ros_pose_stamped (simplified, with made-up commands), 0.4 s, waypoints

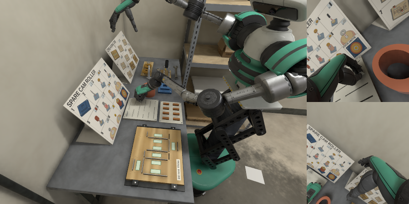R 655 -159 432, -3 1 -100, 100 0 -3, 96, tips 15 -12 123, 21 106 124, 4 106 125, -13 107 122, -28 104 102. L 578 -73 33, 10 3 -99, -99 7 -10, 0, tips 15 -41 124, 24 -53 125, 6 -53 125, -10 -40 59, -21 -40 54. Base. Camera 506 624 657, -1 -73 -68, -100 -1 3
right_pose: {position: {x: 0.6554, y: -0.1595, z: 0.4323}, orientation: {x: -0.706, y: -0.708, z: 0.007, w: 0.015}}
right_gripper: {position: 0.0960}
right_thumb: {thumb_x: 0.0149, thumb_y: -0.0120, thumb_z: 0.1231}
right_index: {index_x: 0.0211, index_y: 0.1056, index_z: 0.1242}
right_middle: {middle_x: 0.0040, middle_y: 0.1063, middle_z: 0.1253}
right_ring: {ring_x: -0.0125, ring_y: 0.1067, ring_z: 0.1216}
right_little: {little_x: -0.0282, little_y: 0.1044, little_z: 0.1022}
left_pose: {position: {x: 0.5782, y: -0.0731, z: 0.0331}, orientation: {x: -0.680, y: 0.732, z: -0.024, w: 0.045}}
left_gripper: {position: 0.0000}
left_thumb: {thumb_x: 0.0151, thumb_y: -0.0408, thumb_z: 0.1235}
left_index: {index_x: 0.0241, index_y: -0.0530, index_z: 0.1247}
left_middle: {middle_x: 0.0061, middle_y: -0.0531, middle_z: 0.1249}
left_ring: {ring_x: -0.0096, ring_y: -0.0402, ring_z: 0.0594}
left_little: {little_x: -0.0212, little_y: -0.0402, little_z: 0.0540}
base: {forward: 0.0000, left: 0.0000, turn_left: 0.000}

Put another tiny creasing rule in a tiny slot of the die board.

right_pose: {position: {x: 0.6555, y: -0.1595, z: 0.4322}, orientation: {x: -0.706, y: -0.708, z: 0.007, w: 0.015}}
left_pose: {position: {x: 0.5783, y: -0.0722, z: 0.0469}, orientation: {x: -0.680, y: 0.732, z: -0.024, w: 0.045}}
left_gripper: {position: 0.0001}
left_thumb: {thumb_x: 0.0170, thumb_y: -0.0556, thumb_z: 0.1173}
left_index: {index_x: 0.0224, index_y: -0.0465, index_z: 0.1221}
left_middle: {middle_x: 0.0055, middle_y: -0.0455, middle_z: 0.1213}
left_ring: {ring_x: -0.0097, ring_y: -0.0403, ring_z: 0.0582}
left_little: {little_x: -0.0212, little_y: -0.0412, little_z: 0.0520}
base: {forward: 0.0001, left: -0.0002, turn_left: 0.000}
